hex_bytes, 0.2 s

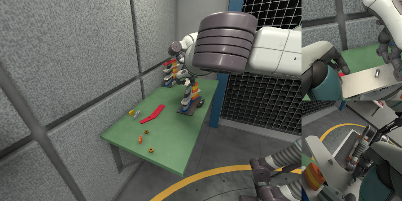R 273 384 992, 1 100 -2, 88 -2 -47, 27, tips 24 26 134, 25 89 136, 9 56 78. L 216 393 899, 23 89 39, 86 0 -51, 36, tips 23 -19 140, 23 -97 142, 9 -55 93. Base. Camera 1422, -4 49 87, 100 8 0

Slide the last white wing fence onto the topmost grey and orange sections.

7FF7FE806800800800E73800800800800800800800800800800800800800800800C168077C87BB8088337C1800800800800800800
